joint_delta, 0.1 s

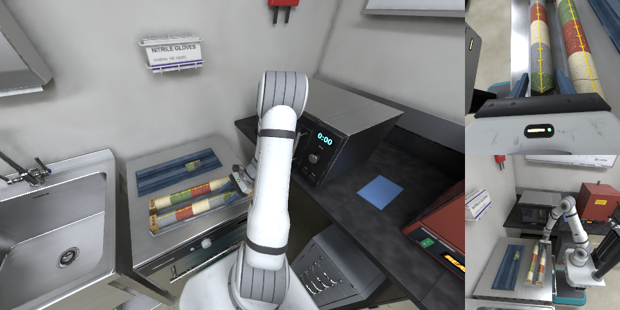R joints 36 31 132 -130 -60 -164, 383 -54 40, 7 76 -64, 100 -8 1, 58. Torso joints 486. Base. Camera -3 111 673, 65 -35 -67, -47 -88 0

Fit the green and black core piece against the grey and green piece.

R502496499496496504500 B500500500
